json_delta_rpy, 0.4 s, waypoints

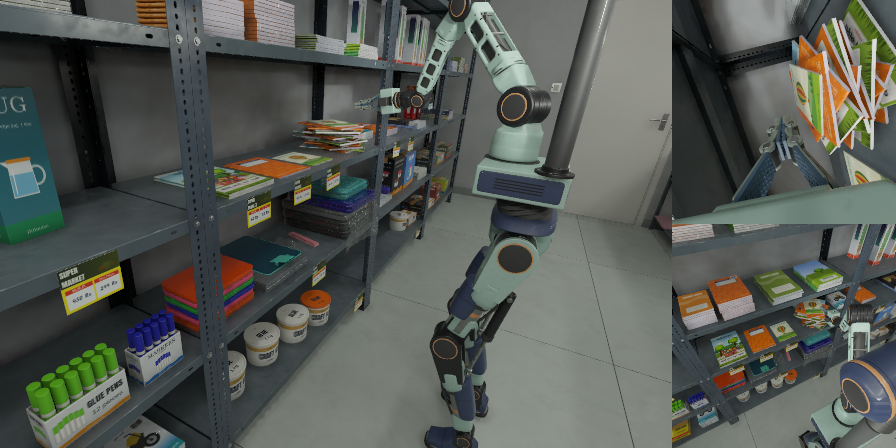R 676 -292 1142, 97 -14 -19, -19 2 -98, 0. Base. Camera -38 1193 1263, 44 -82 -38, -87 -49 5

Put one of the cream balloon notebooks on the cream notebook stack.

{"arm": {"position": {"x": 95.1, "y": -9.6, "z": -35.1}, "rotation": {"roll": 1.5, "pitch": 8.9, "yaw": -3.8}}, "base": {"forward": 0.2, "left": -0.2, "turn_left": 0.0}}
